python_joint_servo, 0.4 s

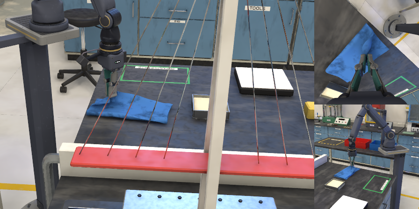R joints 15 38 16 120 -25 25 -65, 467 -7 880, 0 0 -100, -100 7 0, 4. Camera 1433 -734 1467, -64 61 -46, 68 74 3
arm.servo_j([0.259, 0.667, 0.287, 2.097, -0.429, 0.437, -1.137])
arm.gripper.move(0.004)

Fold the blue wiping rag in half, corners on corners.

arm.servo_j([0.221, 0.690, 0.236, 2.156, -0.465, 0.344, -1.096])
arm.gripper.move(0.000)
